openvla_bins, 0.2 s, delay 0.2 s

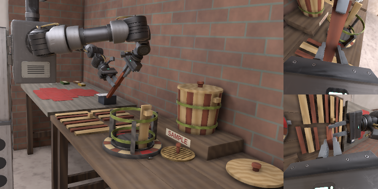R -99 -117 1547, -51 64 58, -52 -76 39, 14. L -152 -59 1606, 56 72 -42, -68 11 -72, 32. Base. Camera 1311, 6 -98 -20

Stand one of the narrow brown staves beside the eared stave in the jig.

128 128 128 128 128 128 0 128 128 128 128 128 128 143 128 128 128
